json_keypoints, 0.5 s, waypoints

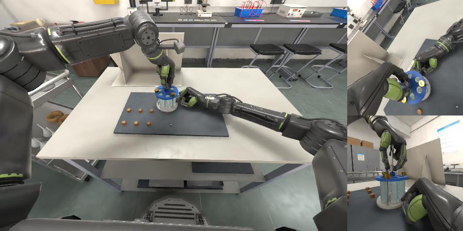R 551 3 876, -2 83 -56, 74 39 55, 0, tips 21 44 81, 17 51 125, 6 43 74, -10 41 66, -22 39 60. L 538 51 979, -13 7 -99, -88 44 15, 11, tips 16 -34 124, 24 -59 126, 6 -62 125, -10 -41 57, -21 -40 52. Base. Head 2 48. Camera 100 2 1275, 67 3 -74, 4 -100 0
{"right": {"points": [553.8, -96.1, 943.1, 543.8, -0.9, 870.1, 558.6, 6.9, 881.0], "thumb": [21.3, 44.3, 80.5], "index": [16.7, 50.7, 125.3], "middle": [6.1, 43.3, 74.0], "ring": [-9.9, 40.6, 65.8], "little": [-22.3, 38.6, 60.0]}, "left": {"points": [554.4, 43.1, 1098.0, 524.5, 58.2, 981.7, 552.3, 44.3, 977.0], "thumb": [16.0, -34.2, 124.1], "index": [23.6, -59.5, 126.0], "middle": [5.8, -61.9, 125.2], "ring": [-9.6, -41.1, 57.1], "little": [-21.4, -40.5, 51.6]}, "base": [0.0, 0.0, 0.000], "head": [0.041, 0.838]}

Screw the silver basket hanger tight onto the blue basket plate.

{"right": {"points": [554.0, -96.3, 937.2, 543.7, -1.8, 863.2, 558.8, 6.2, 874.2], "thumb": [21.2, 44.6, 80.5], "index": [15.7, 52.8, 125.3], "middle": [6.1, 43.3, 73.9], "ring": [-10.0, 39.8, 66.3], "little": [-22.2, 38.7, 60.6]}, "left": {"points": [541.6, 37.3, 1097.9, 540.2, 64.2, 980.5, 540.3, 44.4, 977.7], "thumb": [15.3, -38.2, 123.0], "index": [23.1, -57.3, 125.4], "middle": [5.8, -59.4, 124.6], "ring": [-9.7, -41.2, 57.1], "little": [-21.7, -42.2, 51.1]}, "base": [0.4, -0.1, 0.001]}
